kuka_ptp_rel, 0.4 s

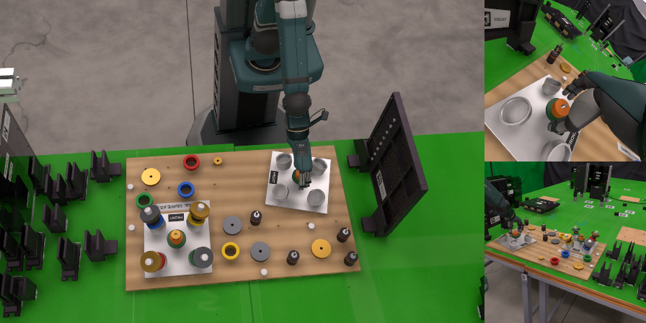R joints 2 4 130 8 8, 521 2 81, 2 8 -100, 99 -15 1, 64, tips 15 7 124, 21 86 125, 4 86 125. Torso joints 486. Base. Camera 1157 -405 1448, -46 15 -88, 22 97 6

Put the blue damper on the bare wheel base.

PTP_REL {A1 4.67, A2 -4.35, A3 -2.94, A4 7.35, A5 -0.58}
GRIP(63.3)
SET_thumb({thumb_x -0.1, thumb_y 1.1, thumb_z 0.0})
